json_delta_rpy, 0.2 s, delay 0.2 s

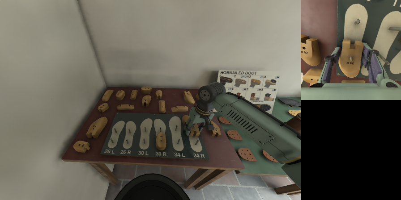R 560 -214 875, 0 0 -100, -13 99 0, 58. Base. Camera 240 3 1352, 76 3 -65, 4 -100 0

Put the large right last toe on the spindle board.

{"arm": {"grip": 0.61}}
